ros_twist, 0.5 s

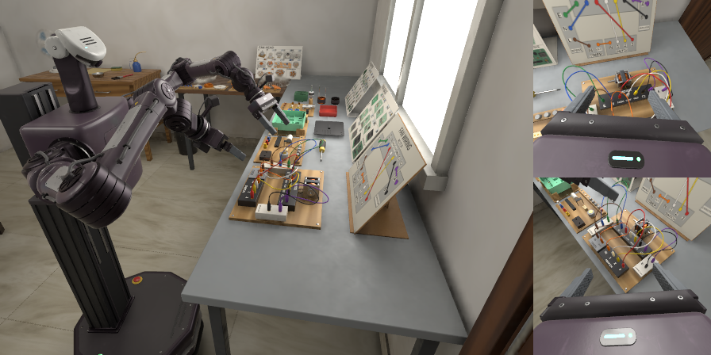R 461 -4 256, 49 51 -71, 72 -69 0, 110. L 618 196 257, 63 -32 -70, -45 -89 0, 98. Base. Camera 606 -853 657, -3 86 -50, 100 3 -1

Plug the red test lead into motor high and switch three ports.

right_twist: {linear: {x: -0.001, y: 0.000, z: 0.000}, angular: {x: 0.00, y: 0.00, z: 0.00}}
right_gripper: {position: 0.110}
left_twist: {linear: {x: 0.000, y: 0.001, z: 0.001}, angular: {x: 0.00, y: 0.00, z: 0.00}}
left_gripper: {position: 0.110}
cmd_vel: {linear: {x: 0.000, y: 0.000}, angular: {z: 0.000}}
